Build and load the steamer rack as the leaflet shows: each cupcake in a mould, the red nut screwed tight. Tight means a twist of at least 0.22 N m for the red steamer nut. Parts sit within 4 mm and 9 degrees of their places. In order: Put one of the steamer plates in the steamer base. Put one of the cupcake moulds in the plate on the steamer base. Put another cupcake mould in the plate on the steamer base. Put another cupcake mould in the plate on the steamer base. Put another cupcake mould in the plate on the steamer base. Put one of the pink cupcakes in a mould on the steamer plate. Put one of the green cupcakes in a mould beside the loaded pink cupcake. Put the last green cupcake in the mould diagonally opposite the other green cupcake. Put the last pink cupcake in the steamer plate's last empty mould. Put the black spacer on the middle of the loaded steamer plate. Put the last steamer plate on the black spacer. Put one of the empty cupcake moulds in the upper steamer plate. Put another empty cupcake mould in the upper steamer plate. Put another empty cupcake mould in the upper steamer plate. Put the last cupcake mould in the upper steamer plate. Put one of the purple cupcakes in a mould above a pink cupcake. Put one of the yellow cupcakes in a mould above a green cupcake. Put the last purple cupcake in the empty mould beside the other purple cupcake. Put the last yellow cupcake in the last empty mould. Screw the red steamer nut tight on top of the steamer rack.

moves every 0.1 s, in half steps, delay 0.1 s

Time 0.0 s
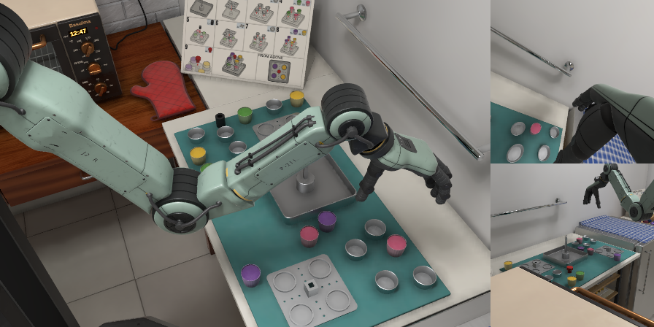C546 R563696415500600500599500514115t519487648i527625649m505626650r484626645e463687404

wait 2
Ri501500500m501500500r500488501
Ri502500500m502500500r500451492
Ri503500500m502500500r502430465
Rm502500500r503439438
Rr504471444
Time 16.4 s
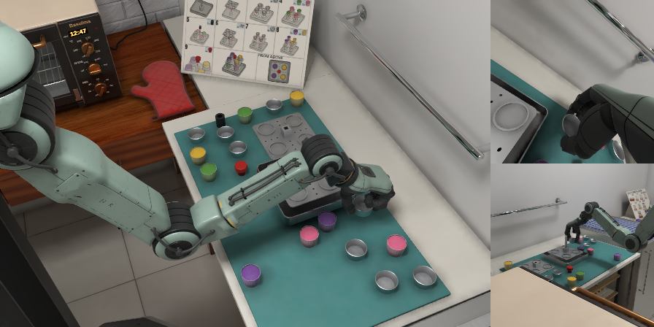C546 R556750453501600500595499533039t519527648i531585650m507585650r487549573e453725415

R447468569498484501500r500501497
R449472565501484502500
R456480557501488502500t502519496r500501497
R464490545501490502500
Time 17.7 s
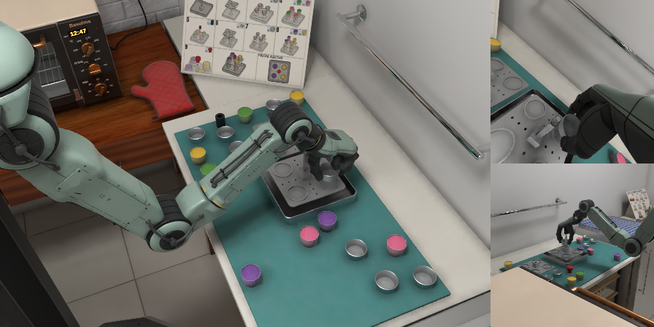C546 R540746474500600500588500547039t519527648i531585650m507585650r487551568e446726422

R500526500
R500520500
R497512500t502514497i498493498m500494498r500501499
R497508500t501505499i499497499m500498499r500501500
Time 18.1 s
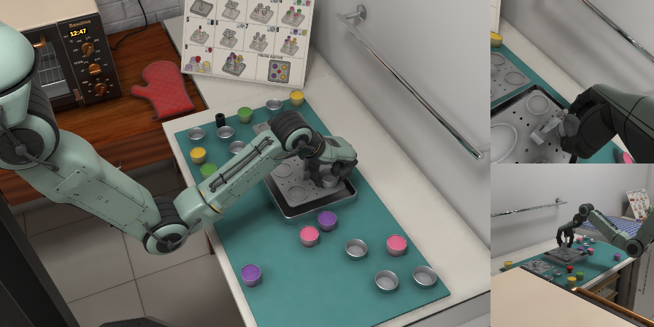C546 R540751474500600500588500547039t519527648i531585650m507585650r487551568e444728421

R500504500t500499500i500501500m500501500r500499500
Rr500499501
Rt500499500i500501500m500501500
R500500500i500501500m500501500
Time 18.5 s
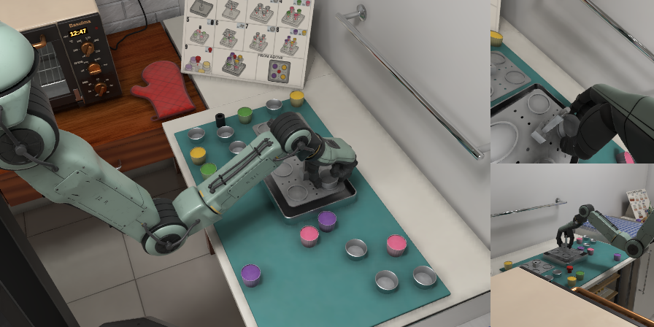C546 R540751474500600500588500547042t519525649i531587650m507586650r487551568e444728421

R500496500t500497500i500503500m500503500
R500486500t500493500i500507500m500508500r500499503
R500476497t500492500i500507500m501509500r500499506
R505466484t500495500m501506500r500499507
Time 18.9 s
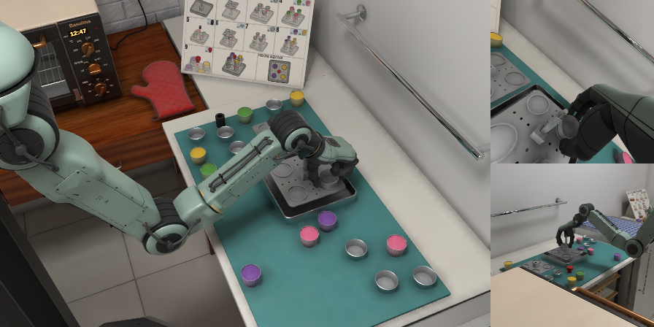C546 R540749474500600500588500547052t519521649i531591650m507591650r487550570e445727421

R510460464t500500501i499500500m501500500r500499507
R518472435498498501500t500502500r500499505
R524492410498494501500r500499504
R528506400500494500500
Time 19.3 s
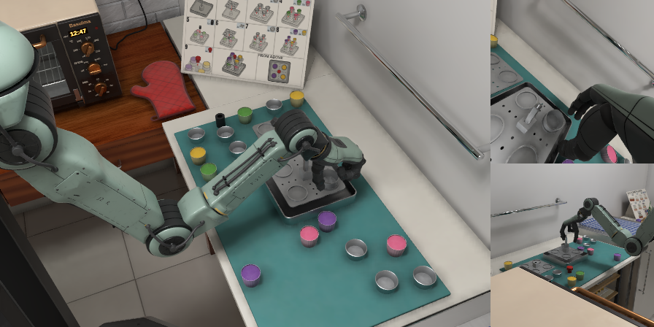C546 R543743463500600500587500549055t519519649i531593650m508593650r487548578e447727419

R528514400500496500500
R525518402500496500500
R525522405500496500500
R522524417
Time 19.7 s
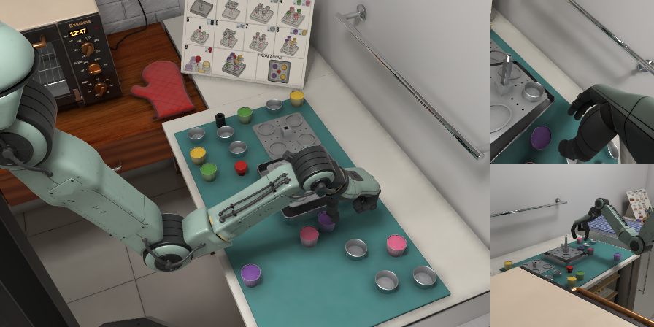C546 R548746440500600500585500552054t519520649i530593650m508593650r487548580e449727410

R517522437498498501500
R511522459
R507518479499498498500
R501510492
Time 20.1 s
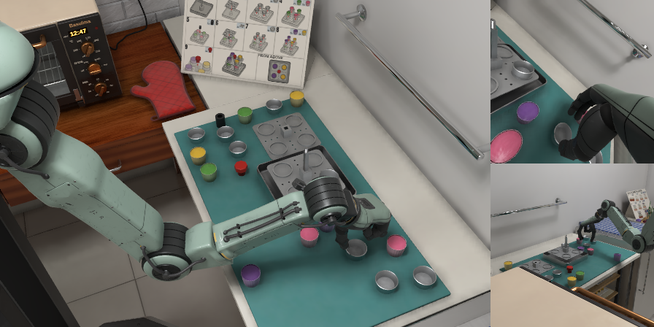C546 R552751428499600500584501554054t519520649i530593650m508593650r487548580e450727404

hold
hold
hold
R500514500
R500530500
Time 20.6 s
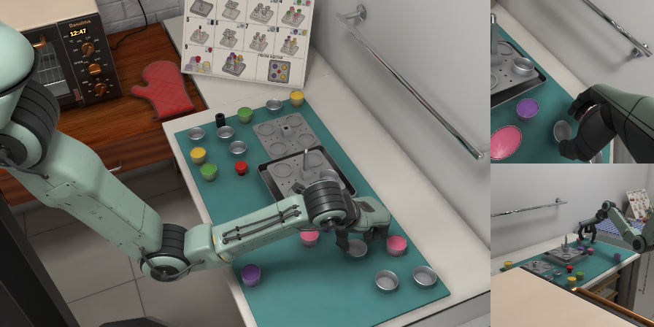C546 R552752427500600500584500554054t519520649i530593650m508593650r487548580e449727404

R500538500
R500538500
R500528500
R500514500t500501500i500498500m500499500
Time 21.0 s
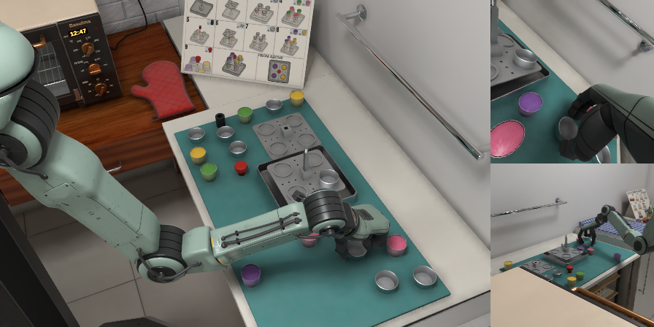C546 R552760427500600500584500554054t519520649i530593650m508593650r487548580e447728404

R500506500t500504500i500495500m500495500
R498504501
Rt500504500i500495500m500495500
R500500500t500504500i500495500m500495500
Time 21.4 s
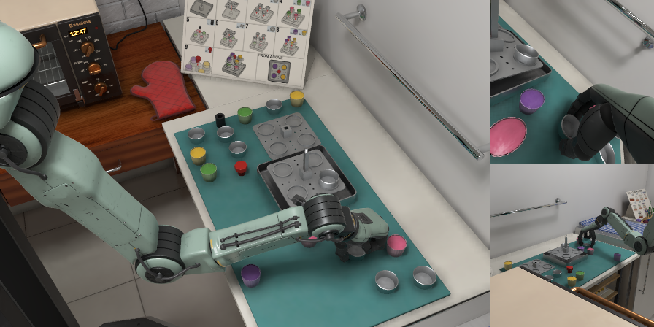C546 R552762427500600500584500554048t520523649i530589650m508589650r487548580e446728404

Rt500504500i500495500m500495500
Rt500499500i501500500m500495500
R500490500t500503500i500499500m500499500
R498480501t501511498i499495499m500497499r500501497
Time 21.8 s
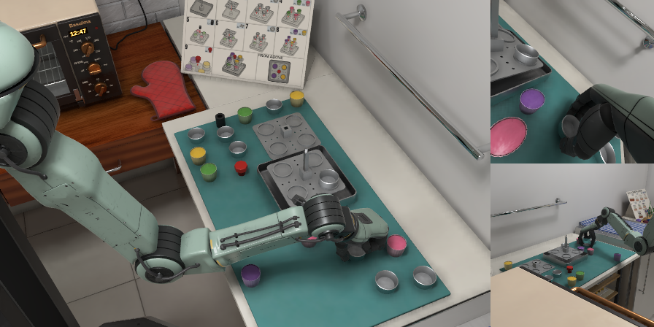C546 R552762427500600500584500554043t520524649i531586650m508585650r487548580e446728404

R495464506500502500500t501520496i499491498m499494498r500500496
R488450514500504500500t501520496i499491498m499492497
R473446531500508500500t501519496i499489498m499491497r500500497
R458450550501510502500m500491497r500500497
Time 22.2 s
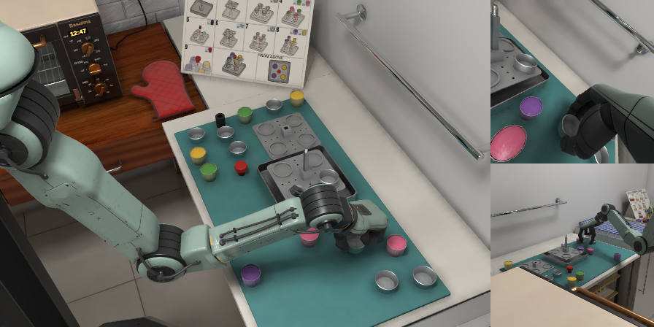C546 R550754429500600500585500553039t519526648i531585650m508584650r487548576e447728405

R448460563500512503500t502519496i499489498r500500497
R442472568498514501500r500500497
R440480572500514500500r500501497
R438484573501514502500
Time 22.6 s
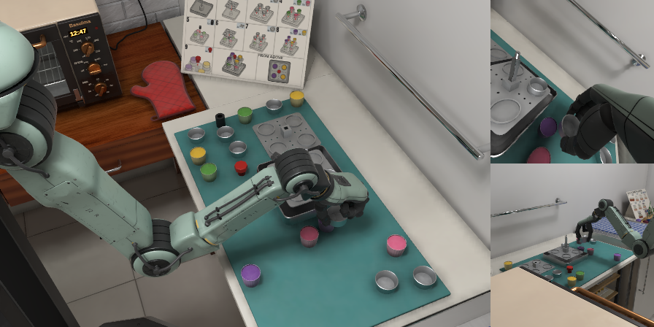C546 R538745444500600500590500543039t519526648i531585650m508584649r487548572e439731411

R440486572501514502500r500501497
R443490567498514501500
R451496558498512501500
R460502546501508502500r500502498
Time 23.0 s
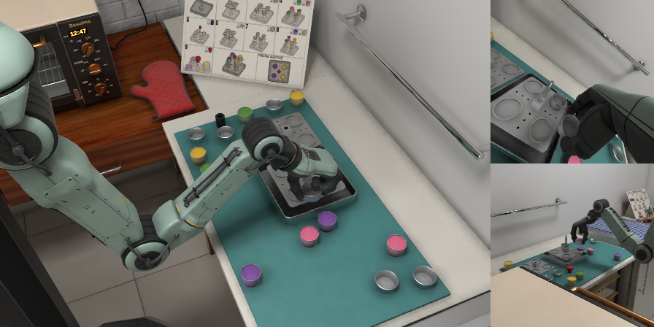C546 R526742458500600499594500533039t519526649i531585650m508584649r487550569e434732415

R475508530501506502500
R487510515
R495508506
hold
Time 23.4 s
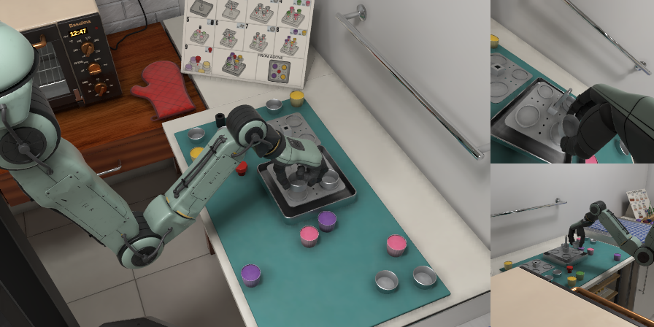C546 R520743465500600499596500529039t519526648i531585650m508584649r487552567e430733416

hold
hold
R500510500
R500522500
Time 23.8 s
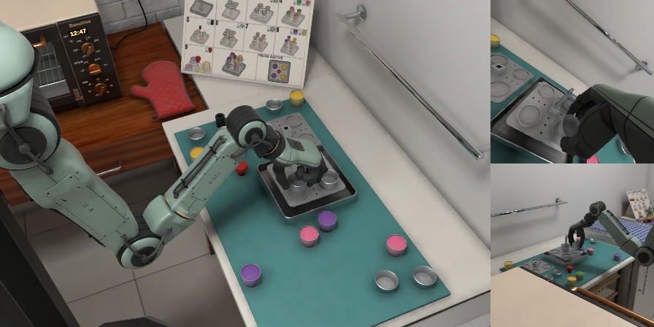C546 R520744465500600500596501529039t519526648i531585650m508584649r487552567e430733416

R500528500
R500526500
R499520498
R500512500t502514497i499492498m500494498
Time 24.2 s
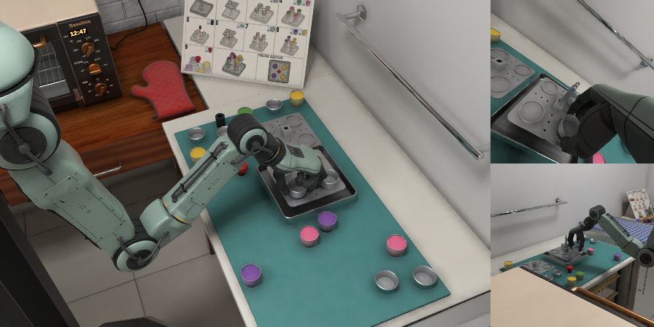C546 R520750465499600500596501529039t519526649i531585650m508584649r487552567e427734415

R500508500t501505499i500497499m500498499
Rt500499500i500501500m500501500
hold
Ri500501500m500501500
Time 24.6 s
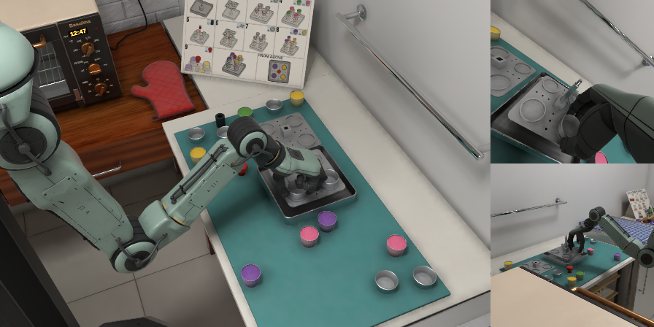C546 R520751465499600500596501529042t519524649i531586650m508585649r487552567e427734415

R500500500t500500499i500501500m500502500
R500496500t500498500i500503500m500504500
R500486500t500494500i500507500m500509501r500499503
R500472500t500492501i500507500m500509501r500499506
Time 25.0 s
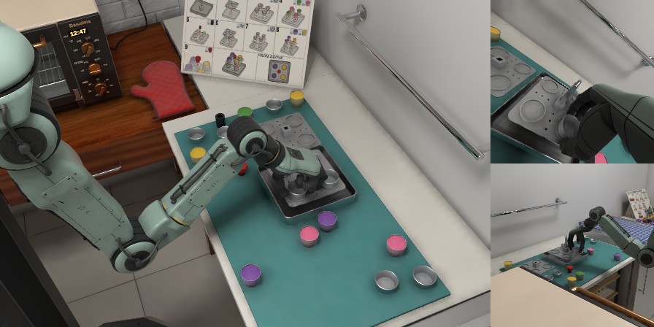C546 R520751465499600500596501529046t519523648i531588650m508588649r487552567e427734415

R500454500t500495500m500506500r500499507
R498434501t500501500i499500500m500499500r500499507
R494416505t500502500i500499500m500498500r500499506
R482410509500496500500i500499500r500498505
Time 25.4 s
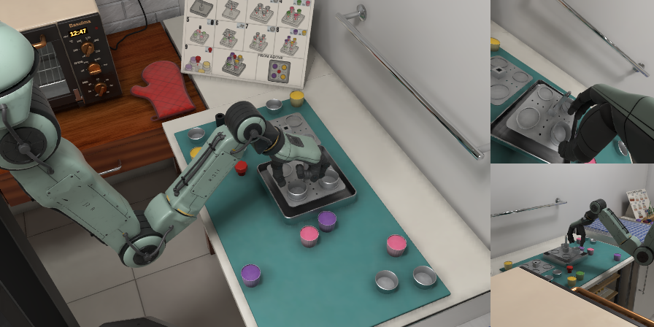C546 R519739466500600500596500529056t519518649i531593650m508594650r487550576e431733417

R456432522500488500500
R431466538498482501500
R424504552498480501500
R427532562498480501500
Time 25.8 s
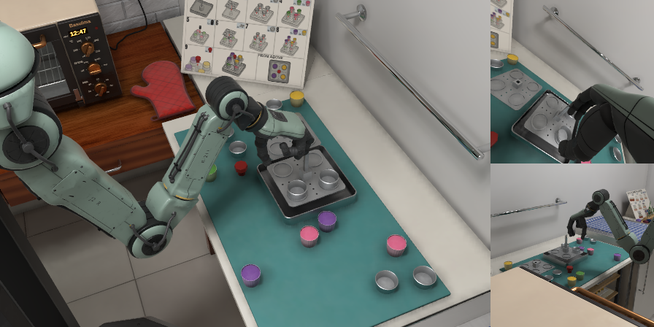C546 R508727472501600500593499538055t519519649i531593650m508593650r487548579e434731422

R435544573501480502500
R443546580501478502500
R448544583501478502500
R451544586501480502500
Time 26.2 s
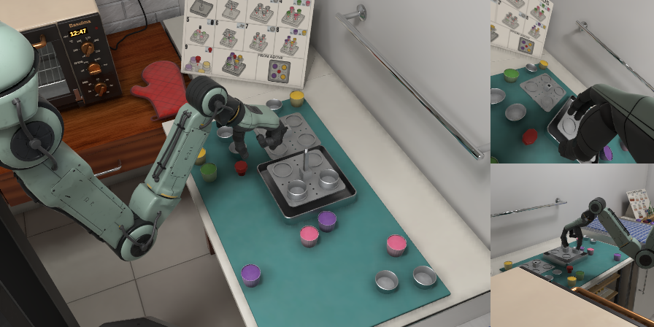C546 R495736488500600499585500552055t519519649i531593650m508593650r487548579e425733422

R452544585501480502500
R455544583503480500500
R464542571503482500500
R470540556503486500500
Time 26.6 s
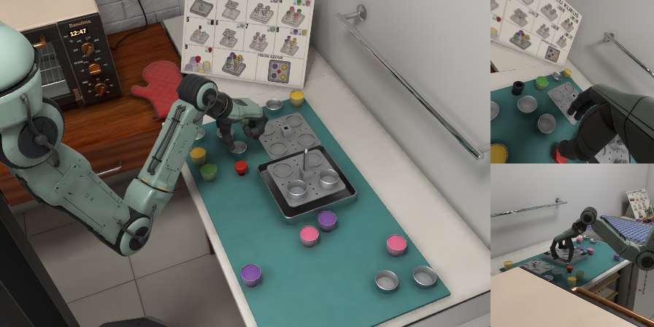C546 R484747509500600499576501565055t519519649i531593650m508593650r487548579e422733426

R480532536503490500500
R489524519
R496514508
hold
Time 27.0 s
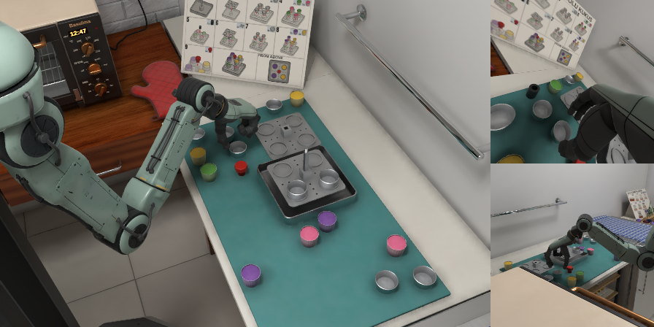C546 R481752514500600499573500569055t519519649i531593650m508593650r487548579e421733426

hold
hold
R502514499
R502530499
R502538499
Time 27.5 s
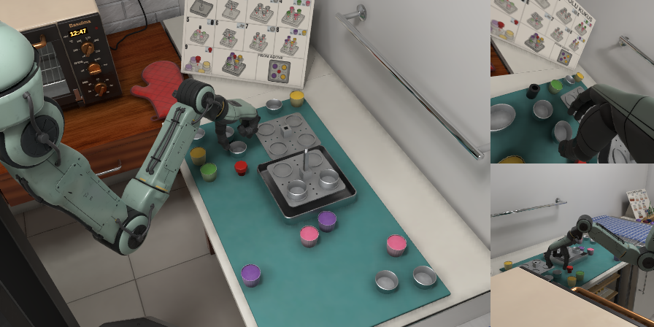C546 R481754514500600500573500569055t519519649i531593650m508593650r487548579e420734424

R500536500
R499528498
R500516500t500502500i500498500m500498500
R500508500t500505500i500495500m500495500
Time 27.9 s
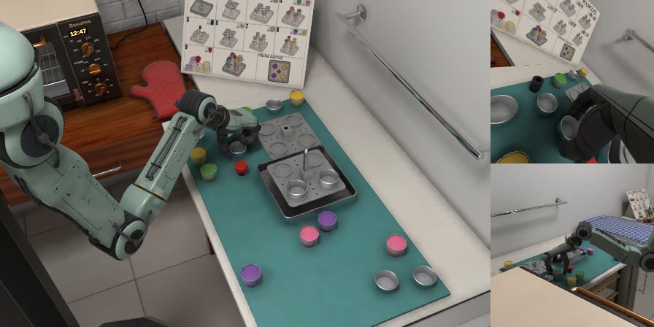C546 R481761514500600500573500569055t519519649i531593650m508593650r487548579e419734422

Ri500495500m500495500
R500500500t500505500i500495500m500495500
R500500500500498500500t500504500i500495500m500495500
Rt500504500i500495500m500495500
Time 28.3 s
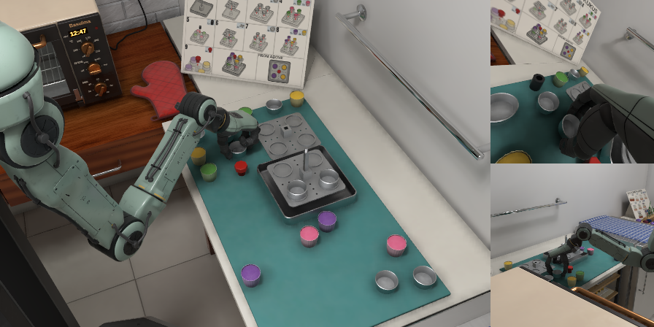C546 R481762514500600500573500569044t519524649i531587650m508587650r487548579e418734422

R500498500t500500499i500499500m500499500
R500490500t501508498i499497499m500497499r500500499
R502480499t501516497i499494499m500494498r500500497
R509466493500498500500t501521496i499491498m500491497r500500496
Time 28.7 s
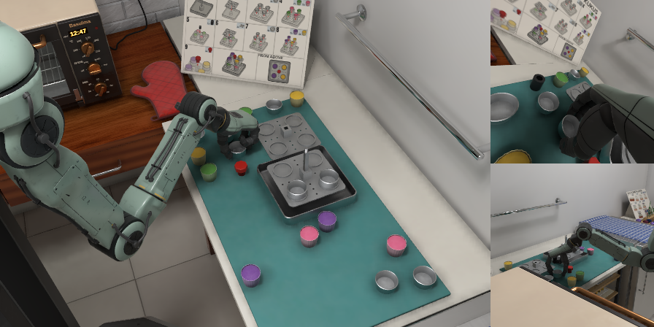C546 R481761514500600500572500569042t520525648i531585650m508585650r487548579e419734423

R521454481500494500500t501519496
R539450465500488500500t501519496i499489498m499490497r500500496
R555454450500482500500
R563462441498480501500r500500497
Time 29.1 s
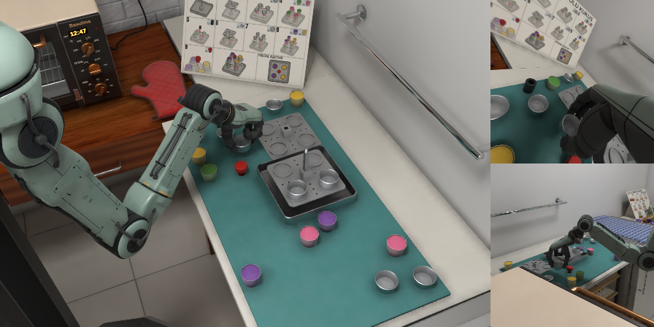C546 R488751508500600500567500574040t519526648i531585650m508585650r487548574e423733423

R566468438498478501500r500501497
R567474440500478500500
R567476440500480500500t502519496r500501497
R558486447498482501500
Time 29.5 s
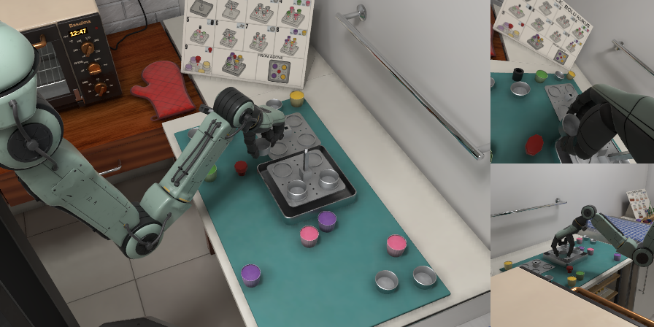C546 R500745496500600500555500583038t519527648i531585650m507583650r487549571e430732422

R545494457498486501500r500501498
R529502472500490500500
R516508485r500502499
hold
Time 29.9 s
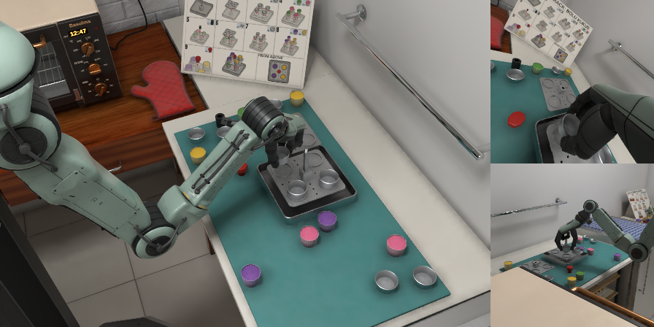C546 R511743486500600500545500589038t519527648i531585650m507583650r487550569e438730420

Rt501516497i499491498m500493498r499501499
Rt501513497i499492498m501494498
hold
R500502500
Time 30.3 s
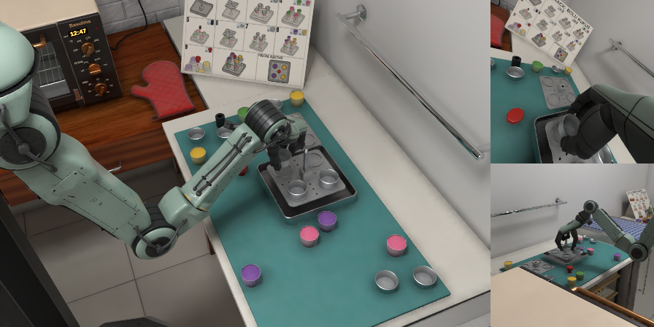C546 R511744486500600500545500589039t519526648i531584650m508583650r486552568e438730420

R502512499t501514498
R500522497499498498500
R499526498
R500526500500500500500
